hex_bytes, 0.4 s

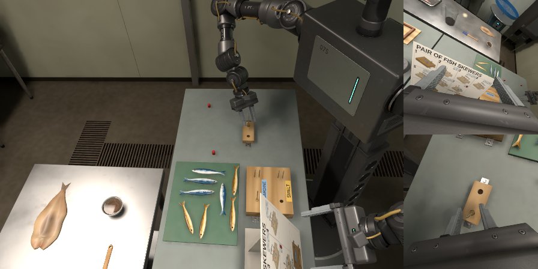R 116 1108 977, 22 88 -42, -89 0 -46, 38. L 187 749 289, -75 64 14, -3 -25 97, 110. Base. Camera 1164, -6 77 64, 100 8 0

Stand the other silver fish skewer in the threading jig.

7FF7FD8068128027E7FF1800800800800800800000800800800
